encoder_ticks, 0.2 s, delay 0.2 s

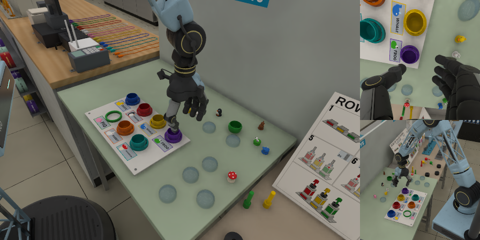R joints 12 35 4 116 -3 28 -30, 646 -86 83, 3 1 -100, 91 41 3, 71, tips 0 -47 176, 30 45 178, 0 47 178, -30 45 178. Torso joints 530. Base. Camera 381 -567 548, 35 67 -65, 90 -44 2
2180,2441,2089,3364,2018,2370,1703,71,0,-47,176,30,45,178,0,47,178,-30,45,178,530,0,0,2048

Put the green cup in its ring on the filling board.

2156,2514,2051,3191,2051,2469,1801,72,0,-49,176,30,46,178,0,47,178,-30,47,178,530,0,0,2048
